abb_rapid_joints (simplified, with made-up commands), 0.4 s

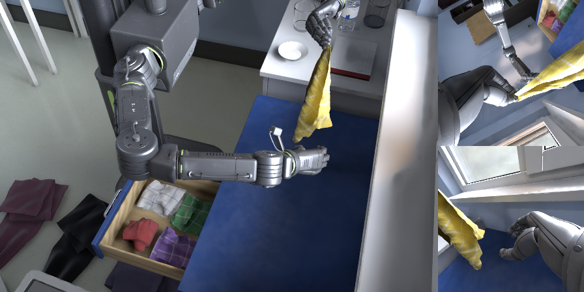R joints 106 67 -109 87 148 -42 4, 577 -257 350, -11 80 -59, 99 14 1, 34, tips 13 16 105, 18 63 105, 3 63 105, -11 63 102, -23 64 92. L joints 100 21 -72 69 -32 60 49, 555 -80 547, 48 -82 -31, 86 50 0, 0, tips 12 -34 105, 16 -42 105, 2 -38 106, -10 -38 102, -23 -40 91. Torso joints 566. Base. Camera 606 -992 1217, -23 60 -77, 95 32 -3
T_ROB_R: MoveAbsJ [105.7,66.9,-109.3,86.7,148.0,-41.6,3.5], v10, fine, tool0;
T_ROB_R: g_MoveTo 34.3;
T_ROB_R: Set_thumb [12.7,15.8,104.6];
T_ROB_R: Set_index [17.6,62.6,105.2];
T_ROB_R: Set_middle [3.1,62.9,105.3];
T_ROB_R: Set_ring [-10.9,63.4,102.2];
T_ROB_R: Set_little [-22.9,64.4,91.8];
T_ROB_L: MoveAbsJ [100.5,21.4,-72.2,69.3,-31.6,60.5,49.0], v10, fine, tool0;
T_ROB_L: g_MoveTo 0.0;
T_ROB_L: Set_thumb [11.8,-34.0,104.9];
T_ROB_L: Set_index [16.1,-41.9,105.3];
T_ROB_L: Set_middle [2.2,-38.1,105.5];
T_ROB_L: Set_ring [-10.3,-38.3,102.0];
T_ROB_L: Set_little [-22.8,-40.0,91.3];
Set_torso [566.2];
Set_base [0.0,0.0,0.0];

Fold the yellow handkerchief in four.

T_ROB_R: Set_thumb [12.9,15.9,104.6];
T_ROB_R: Set_index [17.7,62.5,105.2];
T_ROB_R: Set_middle [2.9,63.0,105.3];
T_ROB_R: Set_ring [-10.9,63.4,102.1];
T_ROB_R: Set_little [-23.4,65.0,92.2];
T_ROB_L: Set_thumb [15.5,-56.8,94.9];
T_ROB_L: Set_index [16.4,-27.8,99.4];
T_ROB_L: Set_middle [3.8,-31.5,101.8];
T_ROB_L: Set_ring [-10.3,-39.0,102.0];
T_ROB_L: Set_little [-22.7,-40.0,91.3];
Set_base [-0.2,-0.1,0.0];
